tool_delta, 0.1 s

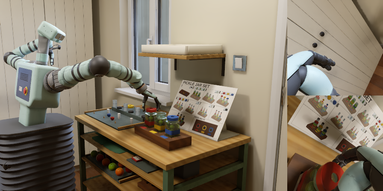R 37 379 1546, 0 100 -2, 98 1 19, 62, tips 12 2 105, 20 77 105, 6 77 105. L -685 179 2162, 0 100 -1, 26 -1 -97, 81, tips 13 10 103, 18 -89 104, 3 -90 105. Base. Camera 525, 0 19 98, 100 1 0

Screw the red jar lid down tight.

R498501499499501470492t501506500i500496500m500495500 L500500500 B500500500
